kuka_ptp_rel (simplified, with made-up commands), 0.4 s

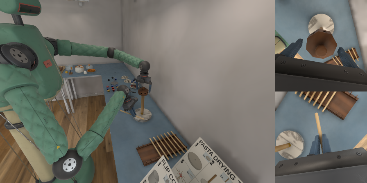R joints 29 37 -44 119 22 -107 -99, 695 -218 190, 35 -23 -91, -56 -83 -1, 9. L joints 80 24 -88 90 80 -88 118, 817 -16 294, 0 0 -100, 78 -62 0, 107. Torso joints 871. Base. Camera 534 -930 789, 22 85 -48, 97 -23 3

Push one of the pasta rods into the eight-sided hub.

R: PTP_REL {A1 3.33, A2 -2.11, A3 -5.16, A4 6.03, A5 0.92, A6 0.54, A7 -7.12}
R: GRIP(0.0)
L: PTP_REL {A1 -0.08, A2 0.08, A3 -0.02, A4 0.11, A5 -0.38, A6 0.32, A7 0.05}
L: GRIP(66.5)
